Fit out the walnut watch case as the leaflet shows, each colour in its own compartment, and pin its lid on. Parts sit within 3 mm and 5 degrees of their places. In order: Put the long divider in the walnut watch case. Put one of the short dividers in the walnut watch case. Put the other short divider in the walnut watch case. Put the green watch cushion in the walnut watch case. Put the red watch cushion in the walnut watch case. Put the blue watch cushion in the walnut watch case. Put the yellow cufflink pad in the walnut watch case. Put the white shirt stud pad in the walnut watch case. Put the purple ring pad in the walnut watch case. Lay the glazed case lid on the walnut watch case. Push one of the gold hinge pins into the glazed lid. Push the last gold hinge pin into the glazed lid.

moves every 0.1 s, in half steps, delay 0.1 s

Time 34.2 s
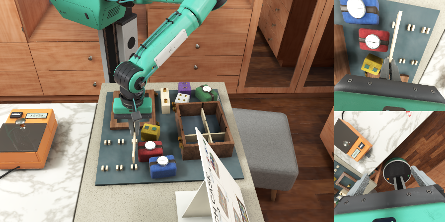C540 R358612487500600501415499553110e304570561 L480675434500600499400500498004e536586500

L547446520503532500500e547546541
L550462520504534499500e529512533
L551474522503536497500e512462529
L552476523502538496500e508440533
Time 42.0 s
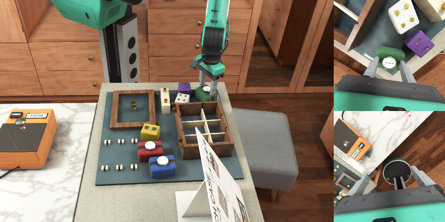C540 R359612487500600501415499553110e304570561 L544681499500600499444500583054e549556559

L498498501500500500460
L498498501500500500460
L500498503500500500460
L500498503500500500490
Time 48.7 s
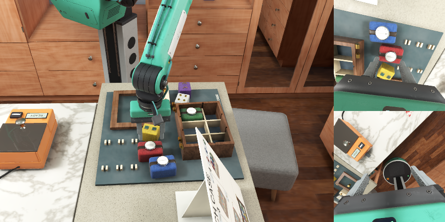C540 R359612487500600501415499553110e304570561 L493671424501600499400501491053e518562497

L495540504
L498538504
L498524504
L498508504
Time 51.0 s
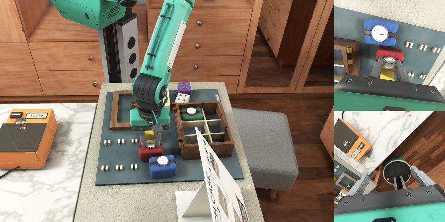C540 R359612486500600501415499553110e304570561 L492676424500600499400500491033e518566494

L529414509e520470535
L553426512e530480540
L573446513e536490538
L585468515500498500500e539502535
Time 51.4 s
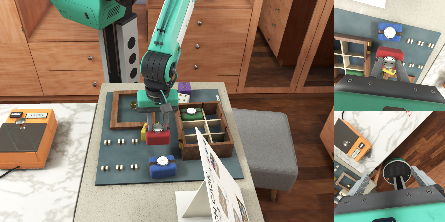C540 R358612487500600501415499553110e304570561 L500661426500600499400500490033e522559502

L592484517e538508531
L592496520e537514526
L589500520e533516522
L575510516e525520513
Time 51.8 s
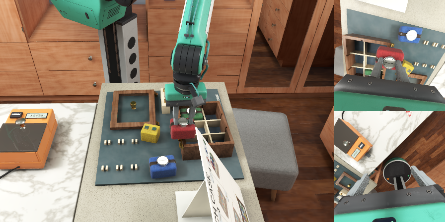C540 R359612487500600501415499553110e304570561 L519658429499600499401499489033e531560511

L557516514e518520505
L531510508
hold
hold
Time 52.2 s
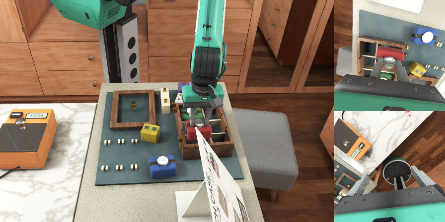C540 R359612487500600501415499553110e304570561 L530661431500600499401499489033e535563514

hold
L502502506
L504514507500498500500
L502534506
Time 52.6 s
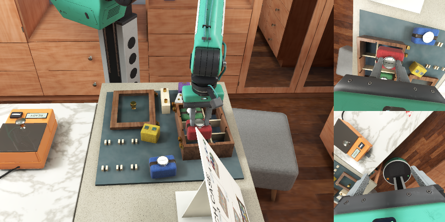C540 R358612487500600501415499553110e304570561 L530662431500600499401500489033e535563514

L501550504
L500554503e501532477
L498548504
L498538504
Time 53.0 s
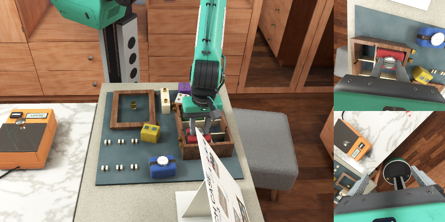C540 R359612487500600501415499553110e304570561 L530672431500600499401500488033e536568511

L500530506
L501514504
L500502503
hold
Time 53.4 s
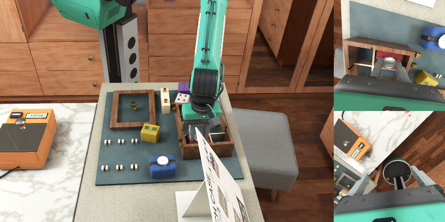C540 R359612487500600501415499553110e304570561 L530678431500600499401500488033e537571509

hold
L498498504500500500511
hold
hold
L500496503
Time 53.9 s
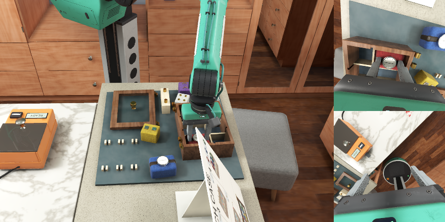C540 R359612487500600501415499553110e304570561 L530678431500600499401500488044e537572509

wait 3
L500468503
L496442498500500500503
L472438480499498498500e479478492
L444456461500496500500e467494465
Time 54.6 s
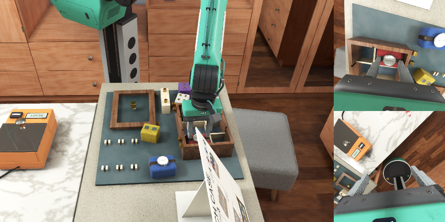C540 R359612487500600501415499553110e304570561 L530673431500600499401500488047e537569511

L430478447500496500500e461510449
L427490441500496500505e455516443
L427498441500494500500
L427502444498494501500
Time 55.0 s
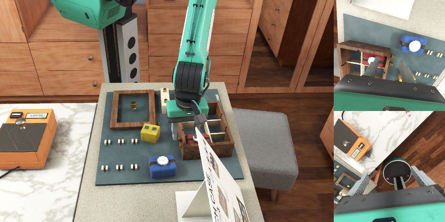C540 R358612487500600501415499553110e304570561 L517667420500600499401500486052e529568502

L439510455497496500500
L454514469497498500500
L476508484
L492502497498498501503
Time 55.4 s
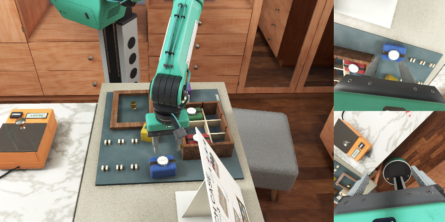C540 R358612487500600501415499553110e304570561 L504669410501600499401501483052e520572492

hold
L500496503500500500500
hold
hold
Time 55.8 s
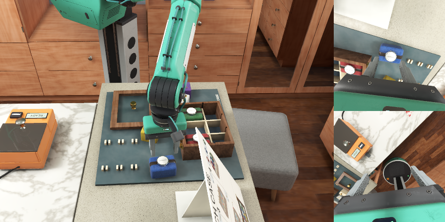C540 R359612487500600501415499553110e304570561 L503670409500600499402500482055e519573491

hold
L500496506
hold
L498500504
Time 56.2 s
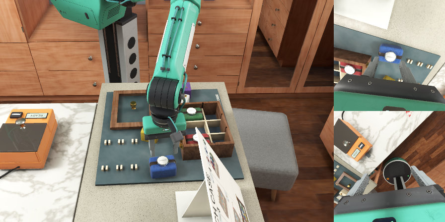C540 R358612487500600501415499553110e304570561 L502670409500600499402500482055e519573491

L497516503e488510486
L495534504e487518482
L495542504e488524481
L498538504e491524484
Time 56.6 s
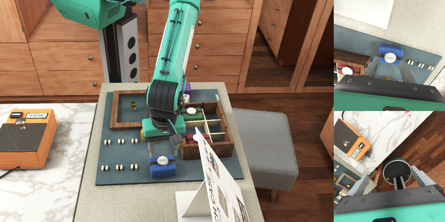C540 R358612487500600501415499553110e304570561 L502674409500600499402500482055e517574490

L500522503e492518488
L500510506e493510492
L498500504498502501500
hold
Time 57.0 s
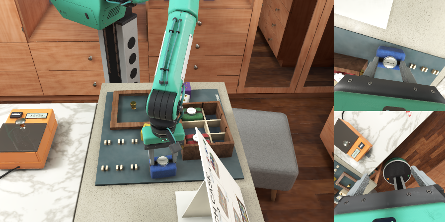C540 R359612487500600501415499553110e304570561 L502680409500600499402500482055e517577488

hold
L500496503500500500460
L500496503500500500460
L498496504500500500460
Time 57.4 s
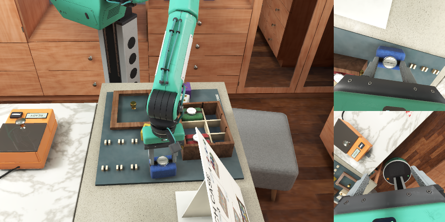C540 R359612487500600501415499553110e304570561 L502680409500600499401500483047e517577488

L500498506500498500490
L498496504500498500490
L500496503500500500490
L500496503500500500490
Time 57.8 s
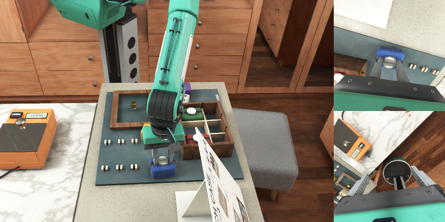C540 R359612487500600501415499553110e304570561 L502680409500600499402500483033e517577488

hold
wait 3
L498466504
L498434504
L497408503e500462518
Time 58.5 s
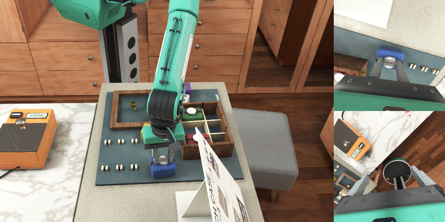C540 R359612486500600501415499553110e304570561 L502678409500600499402500482033e517576489

L504404507500502500500e502462520
L518422530e519464534
L536450556500504500500
L549476577
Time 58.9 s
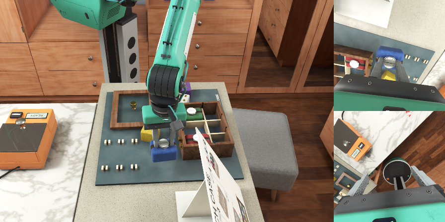C540 R358612487500600501415499553110e304570561 L503660411500600499401499483033e520567496

L553488584502504499500e550478563
L552494587502504499500e540476561
L552496587502504499500e536474562
L554500586500504500500e530476561
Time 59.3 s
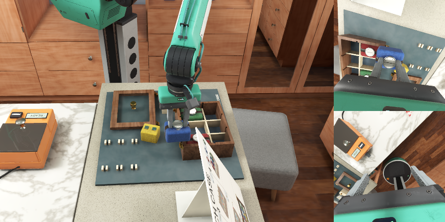C540 R359612487500600501415499553110e304570561 L514658427500600499401500486033e532562510

L554502583500504500500e523476557
L546510571502504499500
L535516555
L518514530
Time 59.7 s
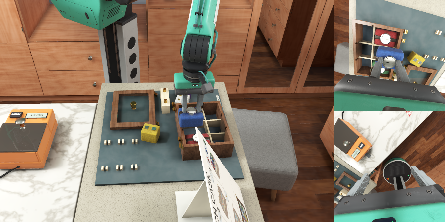C540 R359612487500600501415499553110e304570561 L525659444500600498401499488033e537556523

L505504512
L500496503
hold
L500496503
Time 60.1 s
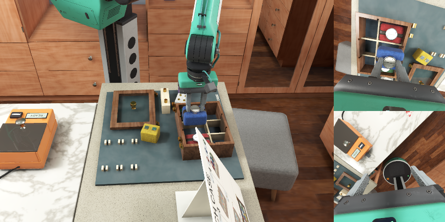C540 R359612486500600501415499553110e304570561 L528661447500600499401500489033e538556525

L504502505
L507514505
L504534505
L501552504
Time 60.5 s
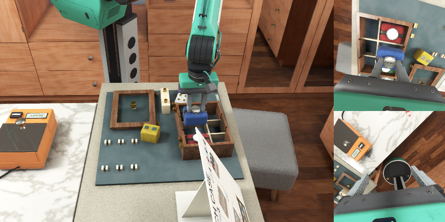C540 R359612487500600501415499553110e304570561 L528662447500600499401500489033e538556525

L500556506e503528473
L501548504e502526475
L498538504e503524479
L498528504e504522483
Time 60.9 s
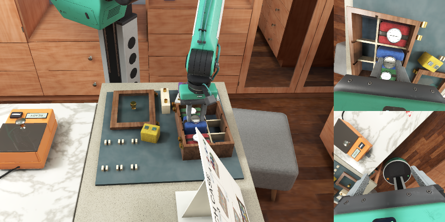C540 R359612487500600501415499553110e304570561 L529674447500600499401500489033e539562520

L498516504
hold
hold
hold
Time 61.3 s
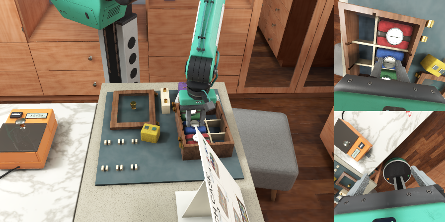C540 R359612487500600501415499553110e304570561 L529678448500600499401500489033e540564519

L500496503500500500511
hold
hold
hold
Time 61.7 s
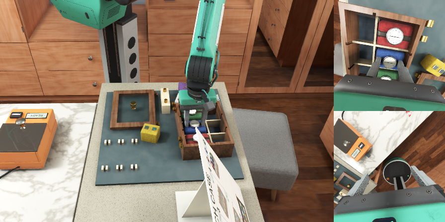C540 R359612487500600501415499553110e304570561 L529678448500600499401500489044e540564519

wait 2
L497468503
L491442502500502500509
L459442499500512500500
L424466498500522500517e482488486
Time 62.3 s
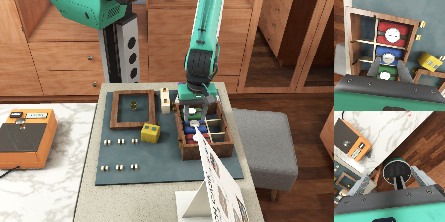C540 R359612487500600501415499553110e304570561 L527671447500600499401500490052e539561521

L404484494500526500500e478496472
L401494494500526500509
L400502495500528500500
L404506497498528501504e480516459
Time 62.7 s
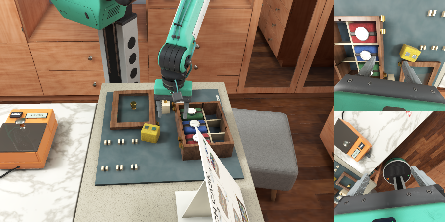C540 R358612486500600501415499553110e304570561 L507668446501600500400501509070e535559517

L421516498498522501500
L443522499498514501500
L469518501498508501500
hold
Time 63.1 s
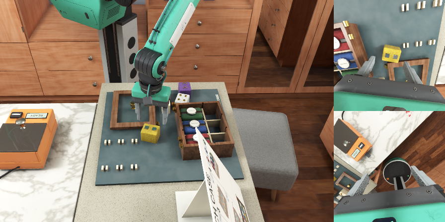C540 R358612487500600501415499553110e304570561 L492672444501600499403501523074e532562509

hold
hold
L498516504
L498536504
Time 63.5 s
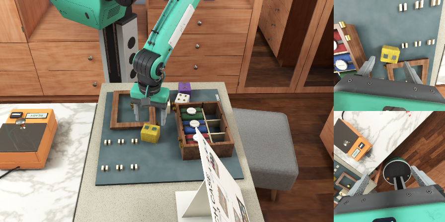C540 R359612487500600501415499553110e304570561 L492673444500600499403501524074e531563509

L498546504
L500538503
L500522503e495516486
L500508503e495506491
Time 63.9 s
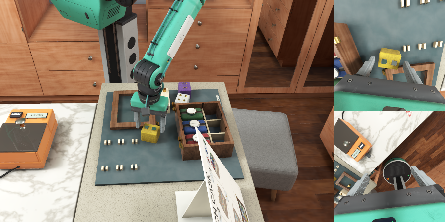C540 R359612486500600501415499553110e304570561 L492682444500600499403501524074e532568505

hold
hold
L501498504500500500460
L500498503500500500460
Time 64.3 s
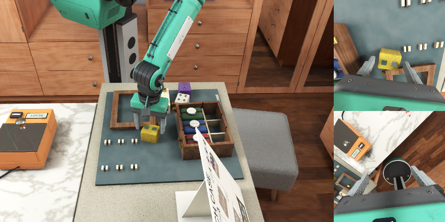C540 R358612487500600501415499553110e304570561 L491683444500600499403501524074e531568505

L500496503500500500460
L500496503500500500490
L500498503500500500490
L500498503500500500490
L500498503500500500490
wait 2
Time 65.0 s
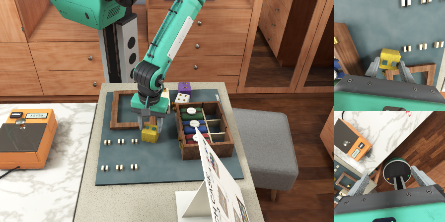C540 R358612487500600501415499553110e304570561 L491683444500600499403501524049e531568505

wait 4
L500500503
hold
hold
L503470503
L505436503500504500500
L518412503500514500500e512464540
L534408505500524500500e517468546
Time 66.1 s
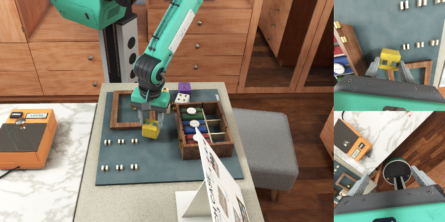C540 R359612486500600501415499553110e304570561 L493675444500600499403500526049e532565508

L553418506500536500500e528480553
L572436509500546500500e535494552
L582458508502552499500e535506546
L586474507502556499500e531512539
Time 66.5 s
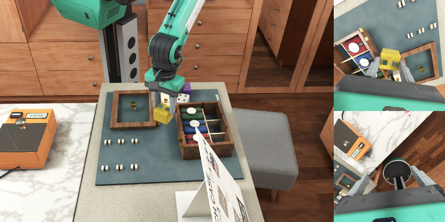C540 R358612487500600501415499553110e304570561 L505659446499600499414500552049e538560520

L587486508500556497500
L586492510499556498500
L584498511499556498500
L586502510500556500500
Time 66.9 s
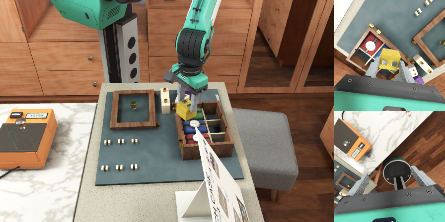C540 R358612487500600501415499553110e304570561 L524657447500600499442501581049e544563529

L584506508500554497500
L582512508500554497500
L570522507499546498500
L552528508500534500500
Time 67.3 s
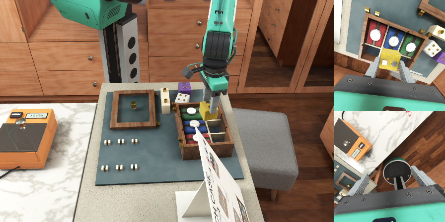C540 R359612487500600501415499553110e304570561 L541660449500600499477501597049e549567534

L527520506499518498500
L508506503
hold
L498496504500500500500
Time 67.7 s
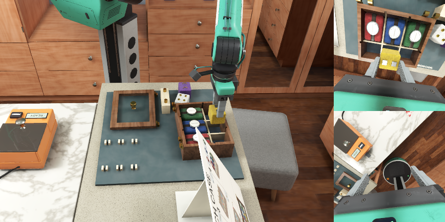C540 R359612487500600501415499553110e304570561 L546664449500600499489501599049e551570535

hold
L502504506
L502514506e498504489
L502532506
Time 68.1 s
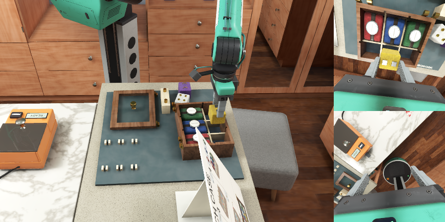C540 R359612487500600501415499553110e304570561 L547664450500600499489501599049e551570535

L500550506
L500556503500500500500
L500552503
L500542503
